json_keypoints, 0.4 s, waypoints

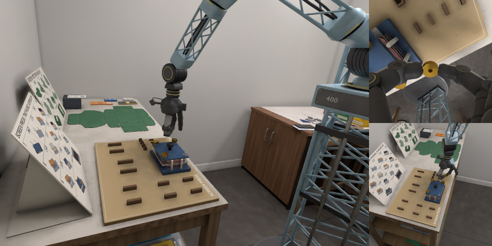R 485 -560 85, 0 -1 -100, -74 -68 0, 21, tips 0 -23 157, 30 103 172, 0 21 159, -30 100 174. Camera 1022 240 472, -58 -75 -32, -81 58 9
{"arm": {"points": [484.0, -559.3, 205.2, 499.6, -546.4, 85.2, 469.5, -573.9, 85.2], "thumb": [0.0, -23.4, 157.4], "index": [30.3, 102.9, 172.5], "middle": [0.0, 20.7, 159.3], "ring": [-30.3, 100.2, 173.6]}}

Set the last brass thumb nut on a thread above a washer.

{"arm": {"points": [505.9, -464.6, 230.5, 515.5, -456.0, 110.5, 496.3, -473.6, 110.6], "thumb": [0.0, -21.2, 156.4], "index": [30.3, 101.5, 172.9], "middle": [0.0, 17.5, 157.9], "ring": [-30.3, 100.0, 173.4]}}
